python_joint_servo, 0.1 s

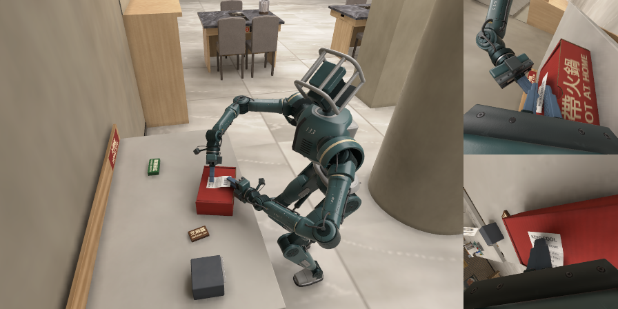R joints 88 26 -94 81 -76 50 65, 559 10 878, 17 59 -79, -21 -76 -61, 0. L joints 52 54 -79 113 42 5 116, 476 41 884, 48 -87 -9, -13 3 -99, 13. Torso joints 304. Base. Camera 658 1036 1810, -15 -78 -61, -98 19 -1
right.servo_j([1.537, 0.450, -1.639, 1.411, -1.326, 0.873, 1.126])
right.gripper.move(0.000)
left.servo_j([0.909, 0.934, -1.373, 1.968, 0.731, 0.081, 2.020])
left.gripper.move(0.013)
torso.move(0.304)
base.move(0.000, 0.000, 0.000)

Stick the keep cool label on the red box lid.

right.servo_j([1.530, 0.445, -1.642, 1.403, -1.328, 0.872, 1.124])
left.servo_j([0.887, 0.981, -1.362, 2.011, 0.733, 0.088, 2.014])
